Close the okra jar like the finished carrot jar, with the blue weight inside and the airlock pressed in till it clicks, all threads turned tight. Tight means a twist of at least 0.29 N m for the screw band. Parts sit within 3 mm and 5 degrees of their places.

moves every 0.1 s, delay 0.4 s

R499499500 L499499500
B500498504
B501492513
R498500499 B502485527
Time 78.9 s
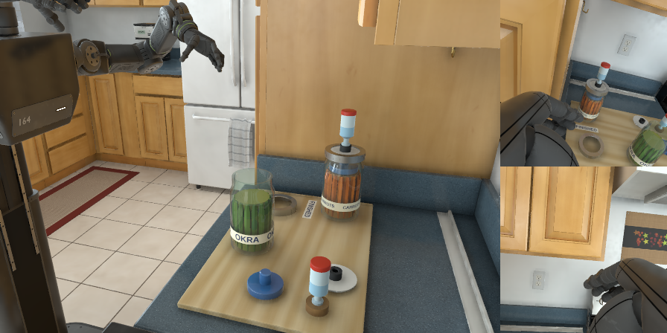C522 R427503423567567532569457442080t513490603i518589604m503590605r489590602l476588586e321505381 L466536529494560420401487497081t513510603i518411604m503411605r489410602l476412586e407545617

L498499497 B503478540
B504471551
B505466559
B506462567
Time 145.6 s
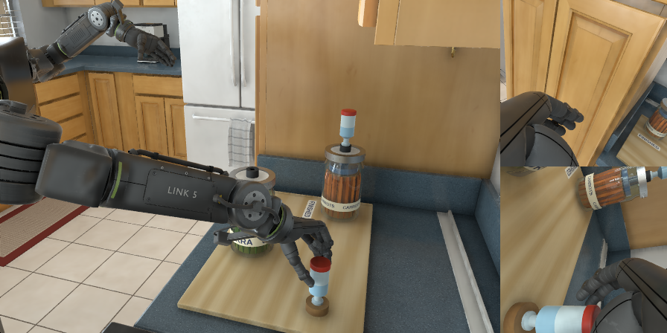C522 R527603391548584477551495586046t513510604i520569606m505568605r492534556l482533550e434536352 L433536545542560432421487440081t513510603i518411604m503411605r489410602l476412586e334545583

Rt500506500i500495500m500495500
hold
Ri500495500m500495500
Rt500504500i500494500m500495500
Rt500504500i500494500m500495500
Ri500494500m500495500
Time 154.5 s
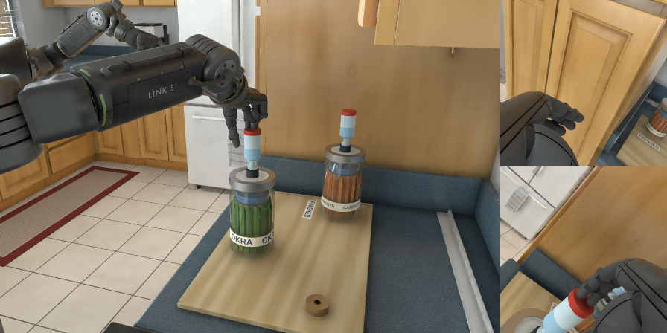C522 R496556433512596524541473587052t513508604i520572605m505573604r492534556l482533549e431528349 L433536545542560432421487440081t513510603i518411604m503411605r489410602l476412586e334545583

Rm501492502
Ri500493500m501491502
Rm501490502
R500512500i499492501m501489503
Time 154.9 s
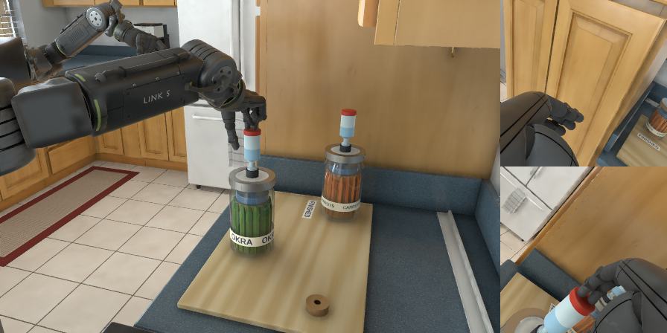C522 R496557432513596526541471586054t513508604i520574605m505576604r492534556l482533549e430529349 L432536545542560432421487440081t513510603i518411604m503411605r489410602l476412586e334545583

R500508500i499492501m501488503
R500503501i499492500
R500499501m501488502
R500494501i500495500
R496486498i500501500e500492501
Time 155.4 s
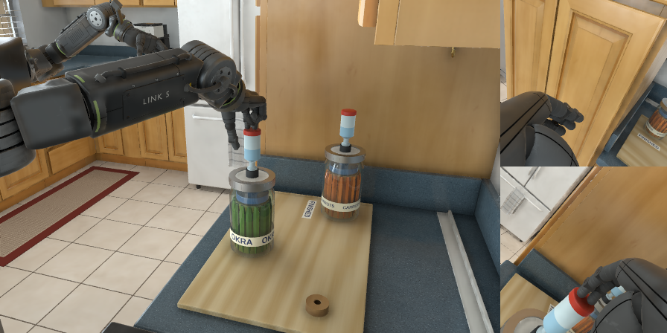C522 R496557432514595527541470586053t513508604i520573605m505574605r492534556l482533549e430529348 L432536545542560432421487440081t513510603i518411604m503411605r489410602l476412586e334545583

R491477492i500504500m500492499e495491497
R481473482i500505500m499501499
R473476474m499507498
R470485472m499508499
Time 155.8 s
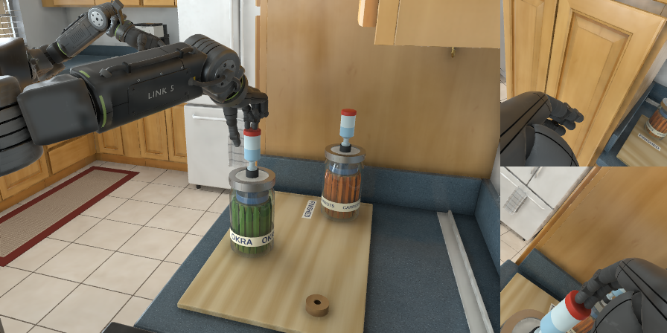C522 R496555433512596525541473587046t513508604i520565605m506567607r492534556l482533549e431528349 L433536546542560432421487440081t513510603i518411604m503411605r489410602l476412586e334545583

R473492474m500505499
R482497482
Rm500501500
hold
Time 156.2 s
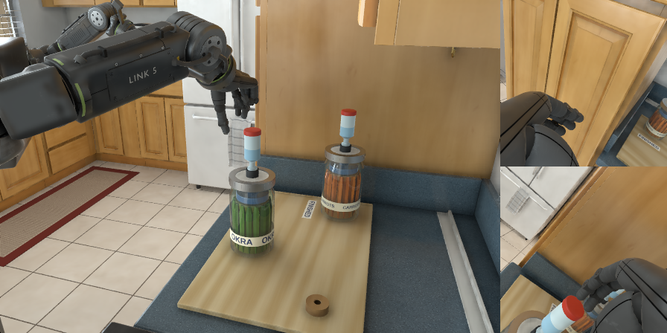C522 R490547427511597524541474587048t513508604i520570605m505567606r492534556l482533549e426527346 L433536545542560432421487440081t513510603i518411604m503411605r489410602l476412586e334546583

hold
hold
hold
hold
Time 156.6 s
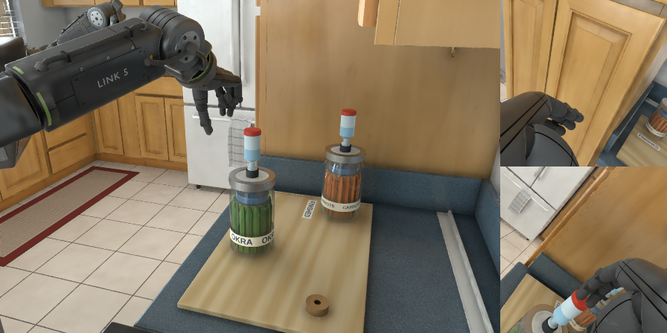C522 R485546421511597524541474587050t513508604i520570605m505570605r492534556l482533549e420530342 L433536545542560432421487440081t513510603i518411604m503411605r489410602l476412586e334545583

hold
hold
hold
hold
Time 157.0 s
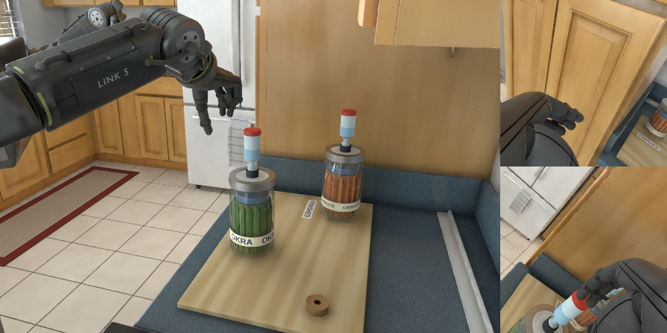C522 R485546421511597523541474587050t513508604i520570605m505571605r492534556l482533549e420530341 L433536545542560432421487440081t513510603i518411604m503411605r489410602l476412586e334545583

hold
hold
hold
hold
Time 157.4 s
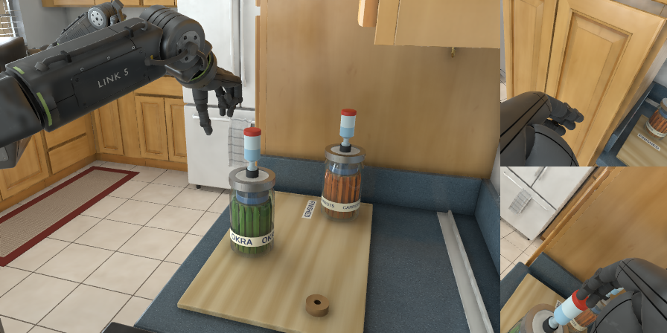C522 R485546421511597523541474587050t513508604i520570605m505571605r492534556l482533549e420530341 L433536545542560432421487440081t513510603i518411604m503411605r489410602l476412586e334545583

done
